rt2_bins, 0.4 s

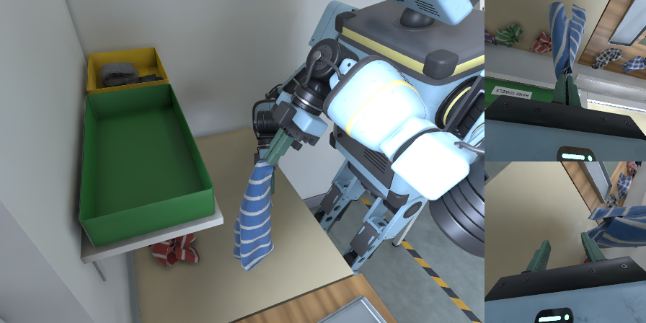R 361 -13 920, 23 65 -73, 45 59 67, 59. L 440 115 1172, 50 0 -87, 0 100 0, 2. Base. Camera 669 521 1553, -29 -71 -65, -93 36 1

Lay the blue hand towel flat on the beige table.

0 125 140 129 103 88 149 117 128 128 128 128 128 128 250 128 128 128
